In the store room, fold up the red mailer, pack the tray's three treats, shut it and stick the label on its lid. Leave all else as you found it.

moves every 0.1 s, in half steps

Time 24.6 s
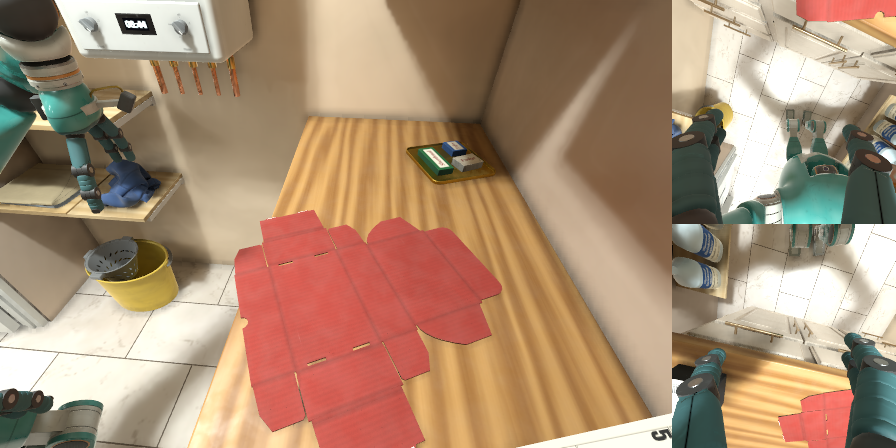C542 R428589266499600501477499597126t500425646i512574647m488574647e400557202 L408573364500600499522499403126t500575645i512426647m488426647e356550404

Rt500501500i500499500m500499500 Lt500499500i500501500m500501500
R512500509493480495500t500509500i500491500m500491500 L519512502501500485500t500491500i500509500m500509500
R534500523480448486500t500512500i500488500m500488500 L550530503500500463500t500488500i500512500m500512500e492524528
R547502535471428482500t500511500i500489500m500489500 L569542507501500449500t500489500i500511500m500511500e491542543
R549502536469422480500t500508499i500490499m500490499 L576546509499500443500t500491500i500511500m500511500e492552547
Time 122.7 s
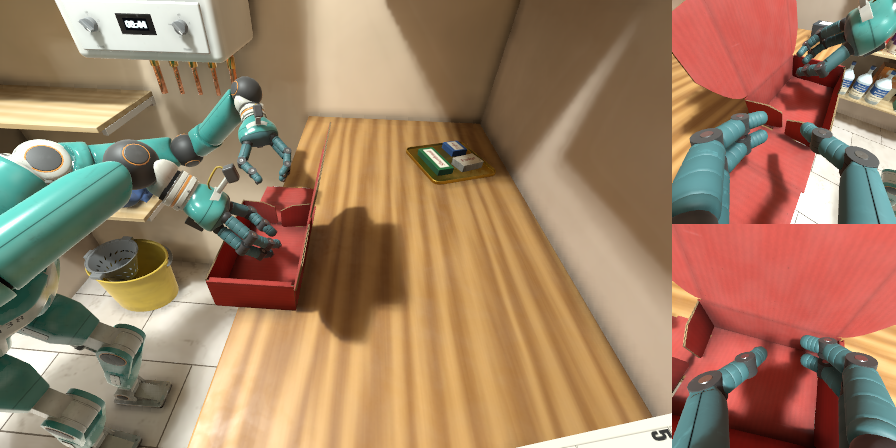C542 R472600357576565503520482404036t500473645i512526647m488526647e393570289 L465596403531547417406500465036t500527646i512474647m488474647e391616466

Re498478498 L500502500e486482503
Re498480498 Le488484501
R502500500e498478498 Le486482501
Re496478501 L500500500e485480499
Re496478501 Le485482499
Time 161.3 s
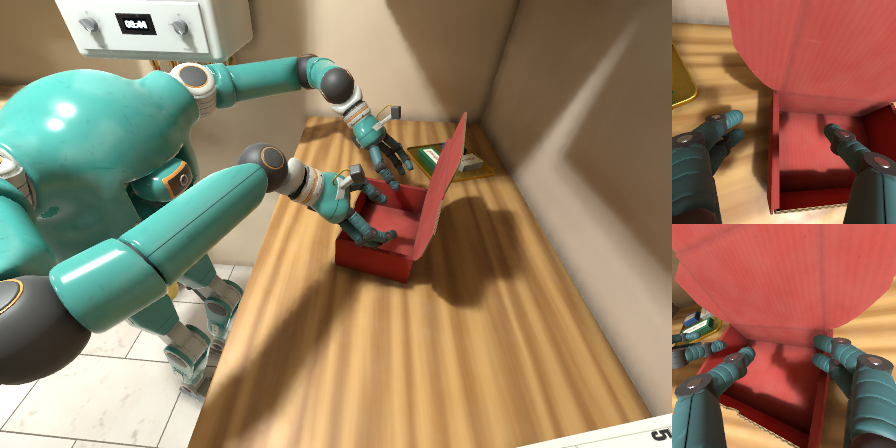C542 R523594364581555521503532405064t500459646i512540647m488540647e433565292 L538597407561570463463483408090t500554645i512447647m488447647e482570500

L503502503
R514504536
hold
hold
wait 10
R500498502 L500498502
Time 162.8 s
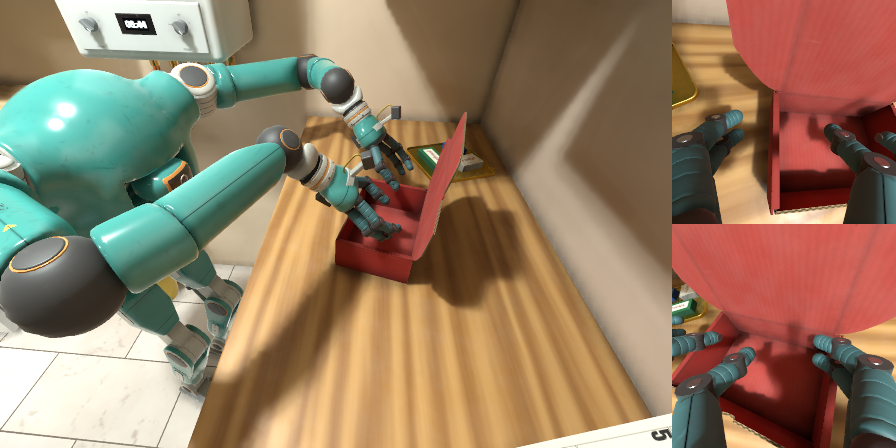C542 R526596370577562513506513401064t500459646i512540647m488540647e440561301 L538597407561570463463483409090t500554645i512447647m488447647e482570500

R500496502e502504498 L500496502e502504500
Re505510495 Le506510499
Re507520494 L500502502e508520498
R500498500e509520496 L500498500e510524498
R500494500e507516496 L500496500e508520498
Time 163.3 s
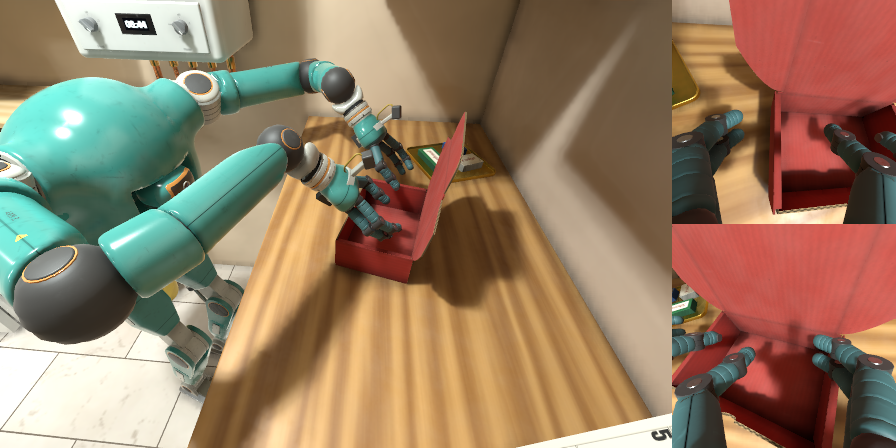C542 R526596371577562513506513401064t500459646i512540647m488540647e442565300 L538598407561570463463483409090t500554645i512447647m488447647e484575499

R498504500e505518497 L500504500e507518496
Le503506497
L500500500
hold
hold
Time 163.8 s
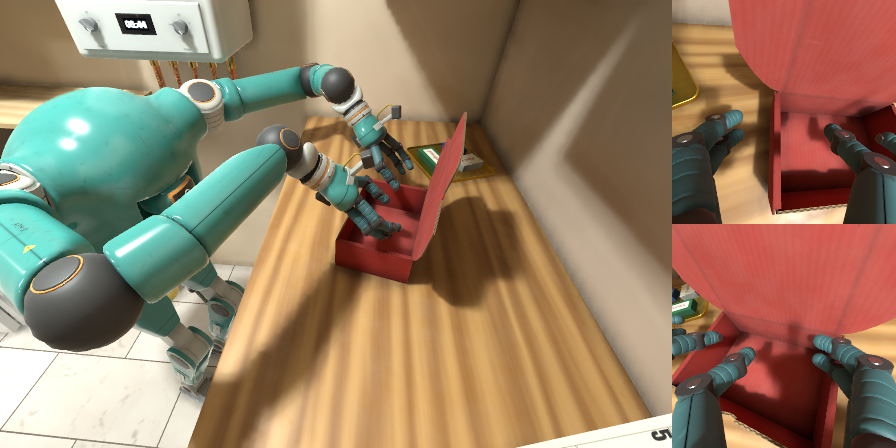C542 R526596371577562513506512401064t500459646i512540647m488540647e442566300 L538597407561570463463483409090t500554645i512447647m488447647e484576499

hold
R484490473532504489500
R469478444563508478500
R469470419574504481500
R479468419569492488500
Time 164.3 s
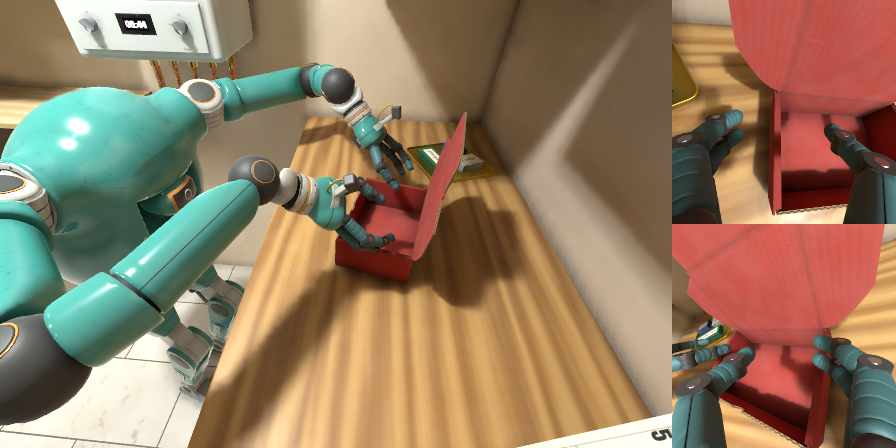C542 R521591361583547529505546411064t500459646i512540647m488540647e429575284 L538598407561570462463483409090t500554645i512447647m488447647e484576499

R493472432552484496500e415510441
R500476447537480502500e441492464
R505476452532480505500e463502480
R507480451530480506500e479532488
R511474448537480510500e498558500
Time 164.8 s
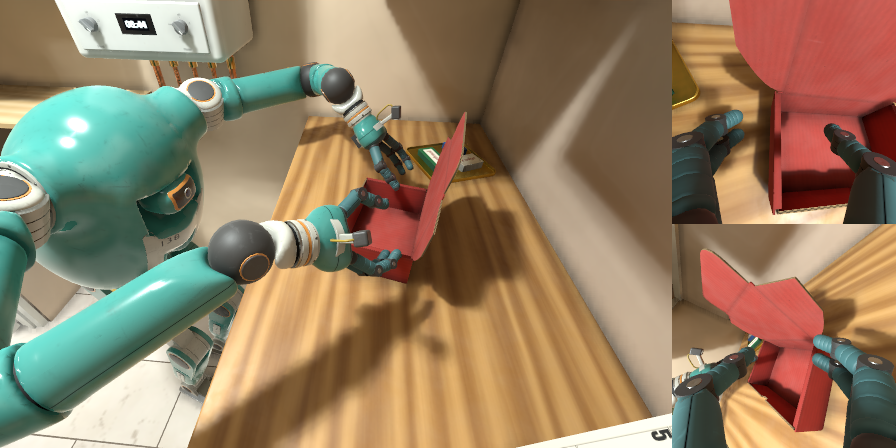C542 R522583346576532557516576437064t500459646i512540647m488540647e415579274 L538598407561570462463483409090t500554645i512447647m488447647e484576499

R515472447550478521500e517566513
R521466456557484534500
R525468476556494549500
R530468489554502557500
R533472492553504562500
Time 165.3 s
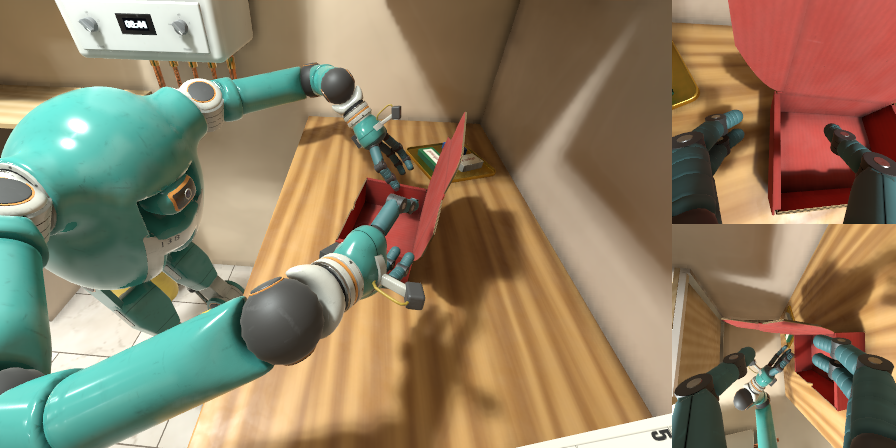C542 R528575336560524576487597480064t500459646i512540647m488540647e423586280 L538598407561570463463483409090t500554645i512447647m488447647e484576499

R535474490553504564500
R534474488553504564500
R532472489553504562500
R533472491551504562500
R525480492537504545500
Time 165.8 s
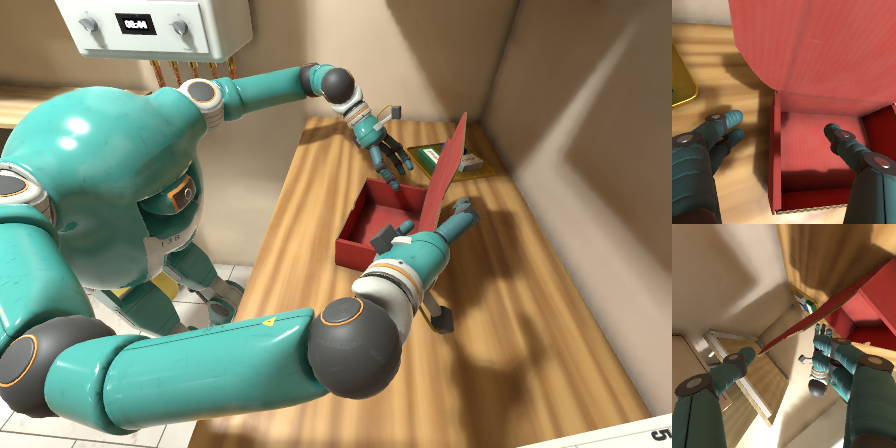C542 R536568334549517585434571524064t500459646i512540647m488540647e436578291 L538598407561570463463483409090t500554645i512447647m488447647e484576499

R512492497517502521500
hold
hold
hold
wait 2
R500500498
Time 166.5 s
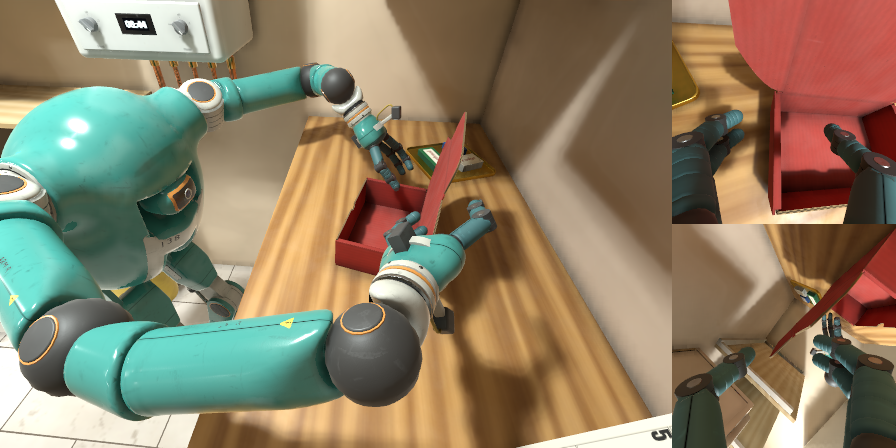C542 R538567334548515586428562530064t500459646i512540647m488540647e438577294 L538598407561570463463483409090t500554645i512447647m488447647e484576499

hold
R502500498
hold
R500500500
L500494498
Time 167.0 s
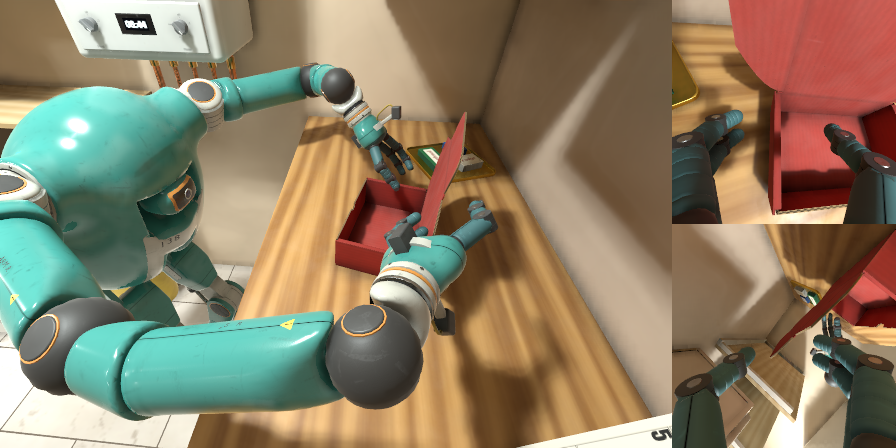C542 R538567333548515586428562529064t500459646i512540647m488540647e439577294 L538598407561570463463483409090t500554645i512447647m488447647e484576499

L500476492
L498464480502500500500
L481482453515504501500
L465510426525510501500
L459530417527512502500
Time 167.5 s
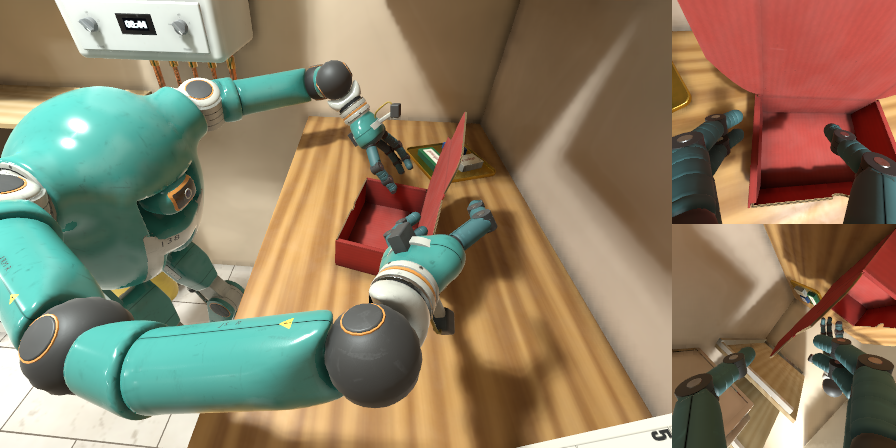C542 R538567333548515586428562529064t500459646i512540647m488540647e438577294 L534594398559574467460491409090t500554645i512447647m488447647e490575487

L463542426524512507500
L473562445520512514500e516510437
L491578459517512523500
L522576468524504532500
L543564474528496535500
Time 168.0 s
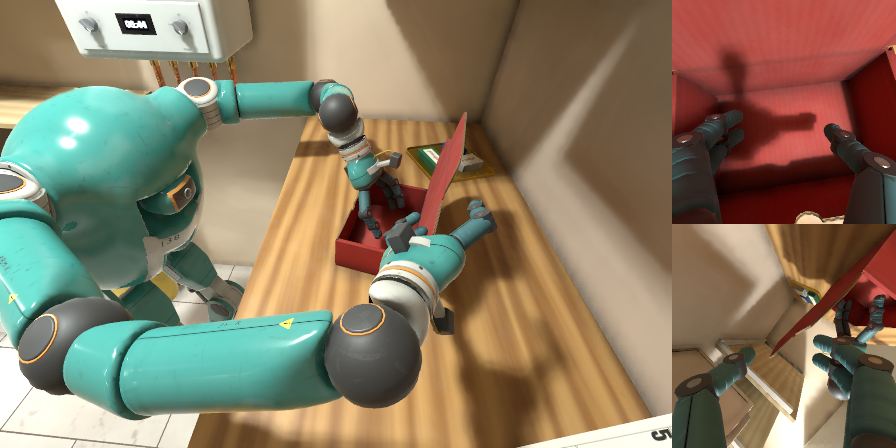C542 R538567333548515586428562529064t500459646i512540647m488540647e438577294 L531611384543588479452502412090t500554645i512447647m488447647e496578468

L533542482521494522500
L511528495
L500518502
R502500508 L499522504500500500500
R513502532 L498524502
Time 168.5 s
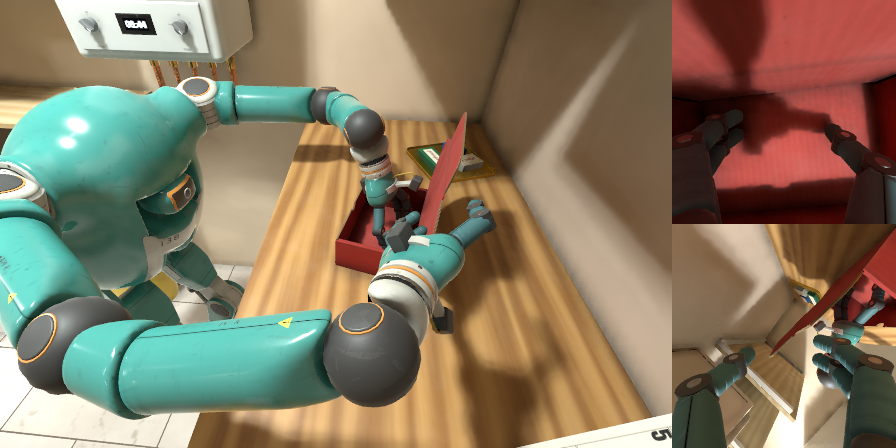C542 R538567334548515586428562530064t500459646i512540647m488540647e438577294 L535617381534593487454504411090t500554645i512447647m488447646e497580460

R524502560
R528500578 Lm500501500
R528500578
R529500575
R526500570497500497500 Lm500502501
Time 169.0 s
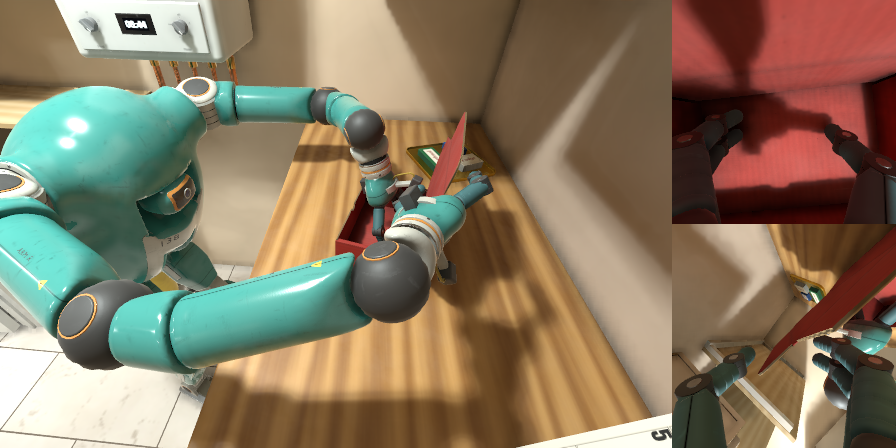C542 R544567352548515586428562529064t500459646i512540647m488540647e444577301 L534617381534593486454504411090t500554645i512447647m488446646e497580460

R505502548487498478500
R482504520474494459500
R472506502470490447500 Lt500500501
R471506500469488445500 Lm500502501
R474508504468490448500 Lm500503501
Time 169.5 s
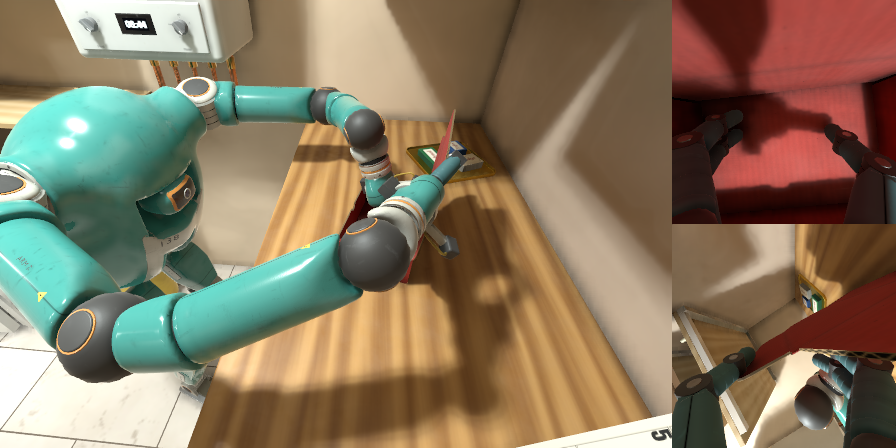C542 R539568359549515586459591507064t500459646i512540647m488540647e440583297 L534617381534593486454504411091t500554645i512447647m488446646e497580460

R474508504468490448500
R476514501470490447500
R482520500470490447500
R485528497468490448500
R489538496469492452500i500502500
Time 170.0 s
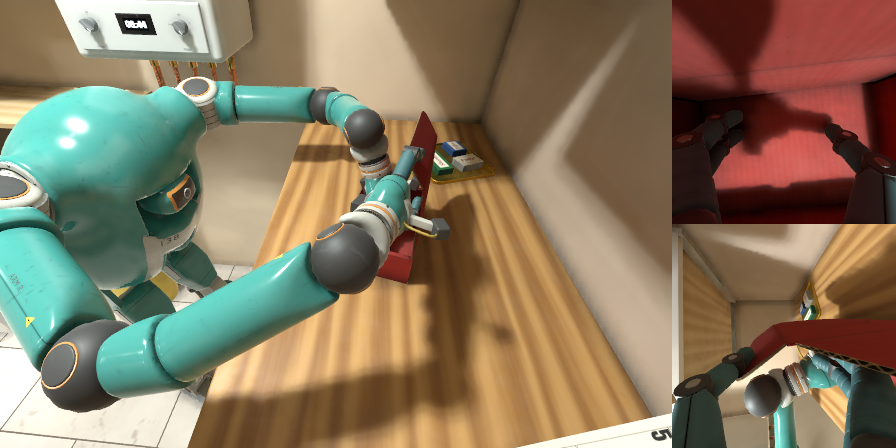C542 R533571360548515586501598483063t500458646i512536646m488540647e437588293 L534617381534593486454504411091t500555646i512447647m488447646e497580460

R497550495478496468500i500505500
R505560493i500509501 Lt500499501
R514560491505502513500t500506500i500510501
R521552491518506535500t500505500i500497500m500498500
R520542489528508549500t500511500i500488499m500494500 Lm500503501
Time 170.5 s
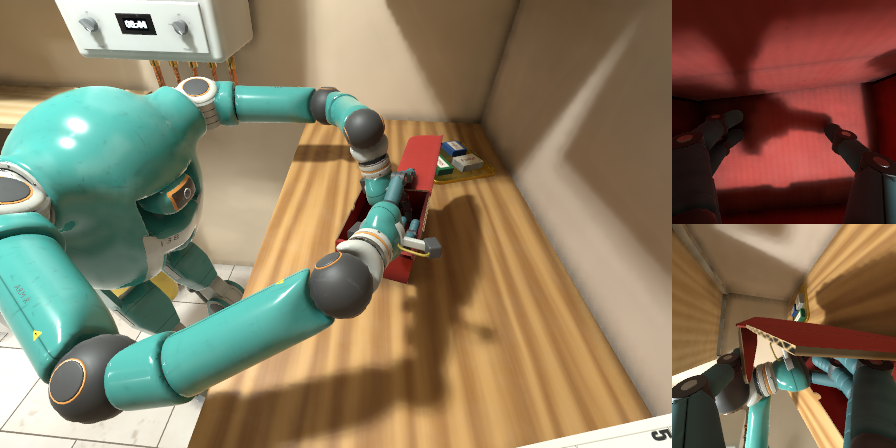C542 R533582360549515586505598480071t500452646i512541647m488540647e436595293 L534617381534593486454504411091t500554646i512447647m488446646e497580460

R520534487533510554500t500519498i500482497m500488498 Lt500499500
R520530489533512556500t500525497i500482497m500485498
R520526489531512555500t500506500i500510501m500505501 Lm500503501
R515520493519506537500i500515502m500510501
R508510498508502517500t500494500 Lm500504501
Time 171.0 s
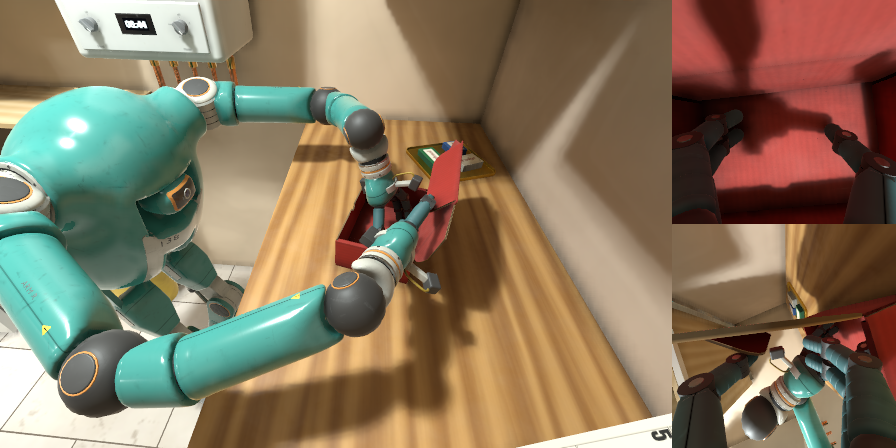C542 R537587358549515586463593505056t500461646i512533647m488535647e437595295 L534617381534593486454504411090t500554646i512447647m488446647e497580460

Rt500497500
R504504499m500502500
hold
Rt500501500
Rt500502500
R502502502497500497500
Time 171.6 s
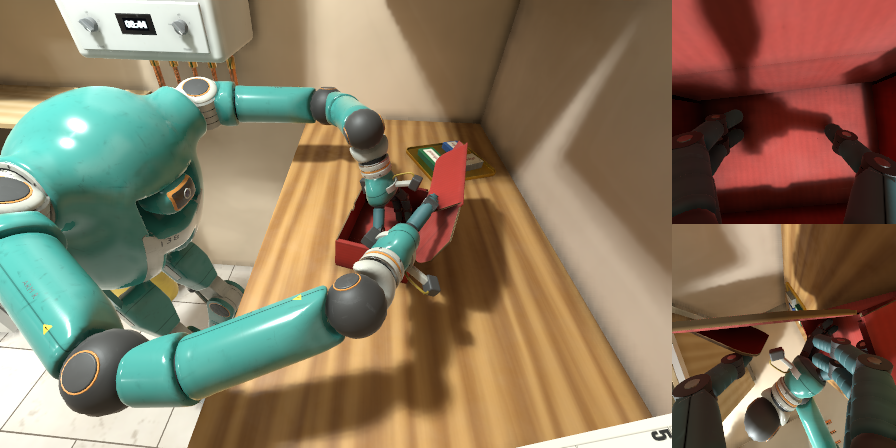C542 R537588358549515586461592506066t500457646i512540647m488540646e437595295 L534617381534593487454504411091t500554645i512447647m488446647e497580460

R494492501487496480500t500503500
R486478501477492462500e491492486 Lm500505501
R482462502471490451500t500503500
R482452500471492453500t500503500
R486442491
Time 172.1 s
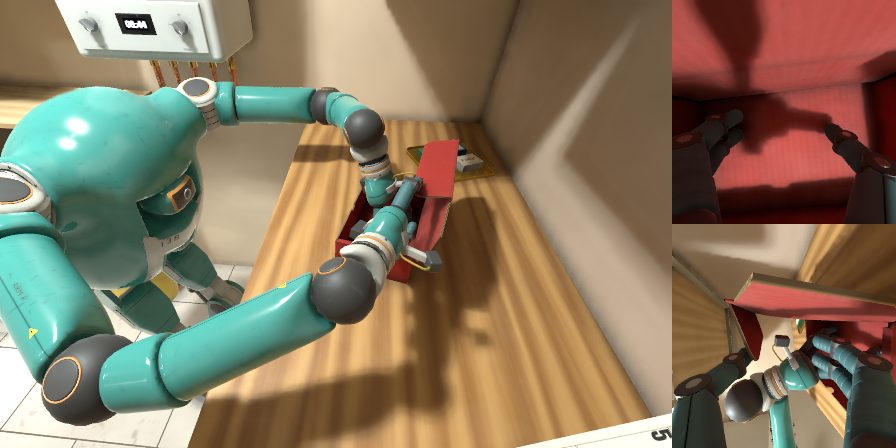C542 R532579358549516586496599484063t500459646i512540647m488540646e435591291 L534617381534593487454504411091t500554645i512447647m488447647e497580460

R489442478
R483460451503500505500t500500499
R474484422506500507500t500499500
R469500407506500507500 Lt500498501
R470500412503500505500
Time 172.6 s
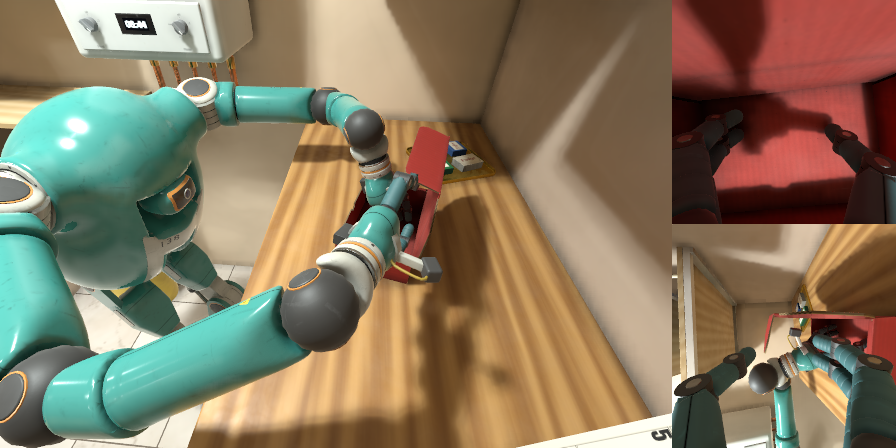C542 R527571343549515586493599487063t500460645i512540647m488540646e429588285 L534617381534593487454504411091t500555645i512447647m488447647e497580460

R484502446
R496502482
Lt500498500
hold
Lm500505501
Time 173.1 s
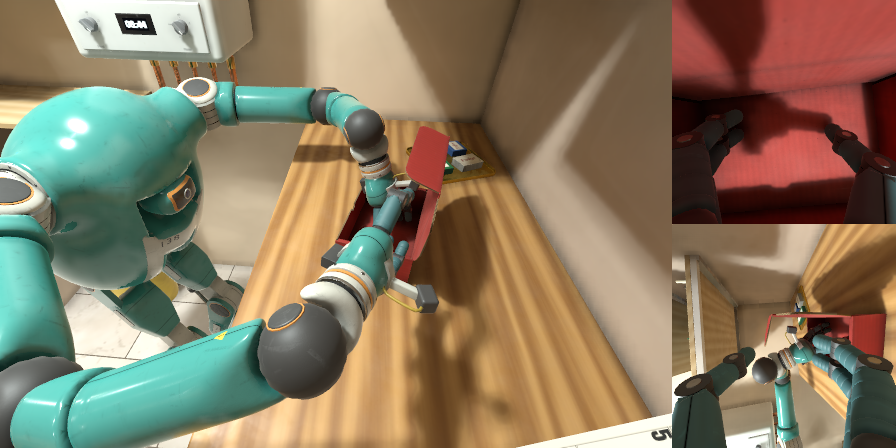C542 R524571336549516586491599487063t500459646i512540647m488540646e427588283 L534617381534593487454504411090t500554645i512447647m488446647e497580460

hold
R504502499
hold
R504502499
Lm500506501
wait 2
R516528480487506505500t500505500i500495500m500495500 Lm500506500
R530554462474512510500
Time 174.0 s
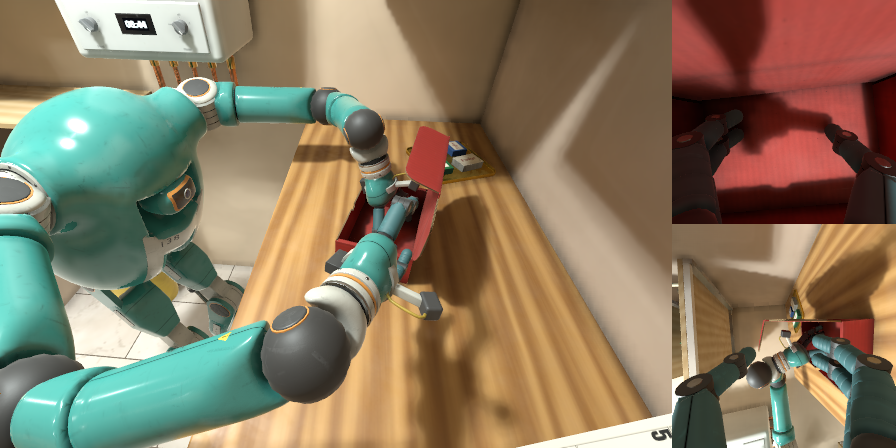C542 R528577332551525582488597478058t500462646i512537647m488537647e427586283 L534617381534593487454504411091t500555645i512447647m488447646e497580460

R539562456470514513500t500505500i500495500m500495500
R545558461473514514500t500505500i500495500m500495500
R561544478481512515500t500505500i500495500m500495500 Lt500497501
R572528500489512515500t500505500i500495500m500495500 Lm500507501
R560514540494508510500t500505500i500495500m500495500
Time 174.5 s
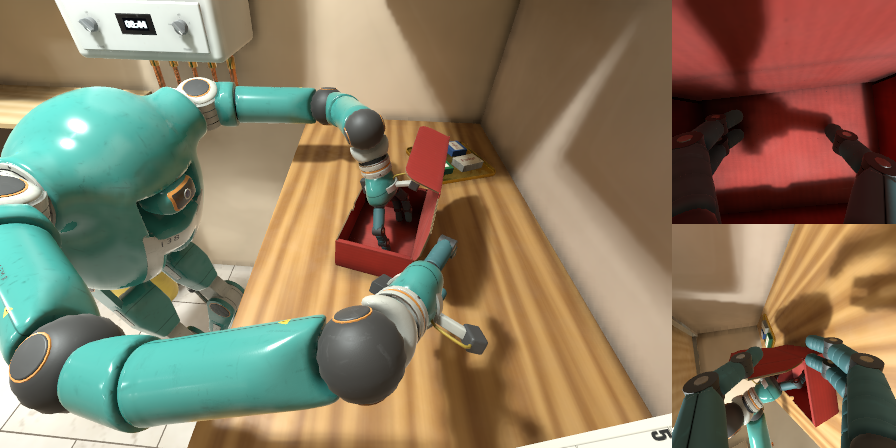C542 R541587329555543572474590466046t500468646i512531647m488531647e436581291 L534617381534593486454504411091t500555645i512447647m488447646e497580460

R533504566t500505500i500495500m500495500
R491500559t500505500i500495500m500495500
R452496542t500505500i500495500m500495500
R434502533t500505500i500495500m500495500 Lt500496501
R436508541t500505500i500495500m500495500
